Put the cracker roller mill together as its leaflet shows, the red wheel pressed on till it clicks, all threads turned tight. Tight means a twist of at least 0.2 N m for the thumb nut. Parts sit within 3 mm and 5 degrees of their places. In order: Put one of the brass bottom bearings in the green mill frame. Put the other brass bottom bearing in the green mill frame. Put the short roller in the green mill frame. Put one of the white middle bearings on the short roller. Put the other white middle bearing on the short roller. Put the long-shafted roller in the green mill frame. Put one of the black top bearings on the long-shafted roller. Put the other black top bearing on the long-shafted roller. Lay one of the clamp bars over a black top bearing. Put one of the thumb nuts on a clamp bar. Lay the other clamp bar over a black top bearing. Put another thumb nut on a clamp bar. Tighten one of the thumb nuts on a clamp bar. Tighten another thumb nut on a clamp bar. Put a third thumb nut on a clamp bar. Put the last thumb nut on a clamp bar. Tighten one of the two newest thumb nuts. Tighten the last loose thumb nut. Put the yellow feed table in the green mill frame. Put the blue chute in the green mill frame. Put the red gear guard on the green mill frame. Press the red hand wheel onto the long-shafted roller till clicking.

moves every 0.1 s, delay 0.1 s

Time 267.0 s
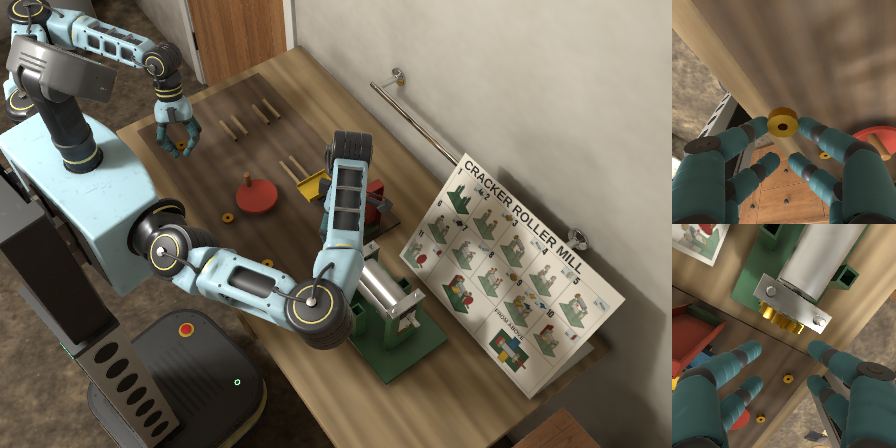C554 R500771444491599490469487406040t519473632i519529631m481530632r481471631e495726372 L406794515505594467599500516022t519518631i519480631m481489629r481512629e329733551

R445527550503478509500t500501500i500498500m500497500r500502500 Li503507498
R442527546503479509500m500499500e513488552 Li503507498
R439528542503480508500t500499500e510492555 Li503507498
R437528538504480508500e506495556 Li503507498
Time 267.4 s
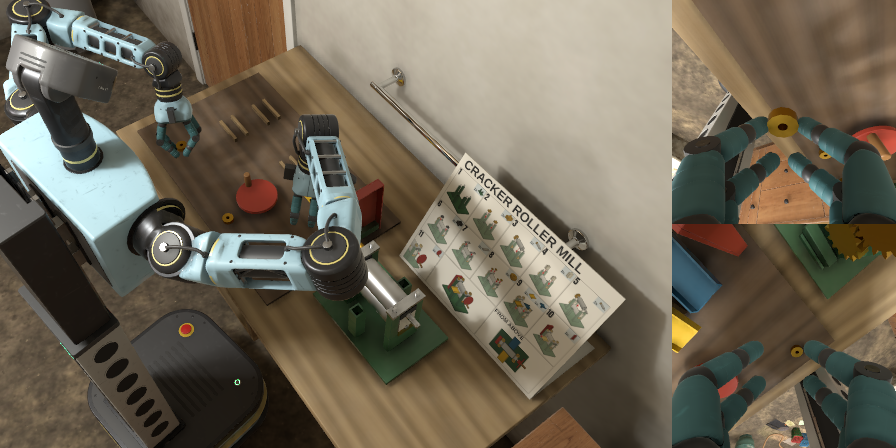C554 R480781462484598487497486401035t519474631i519526631m481526631r481474631e501720391 L406793515505594467599500516022t519518631i519480631m481489629r481512629e329733551

R434528533504480509500 Li503507498
R432528528505479509500 Li503507498
R431530522505479510500 Li503507498
R434532518505480510500 Li503507498
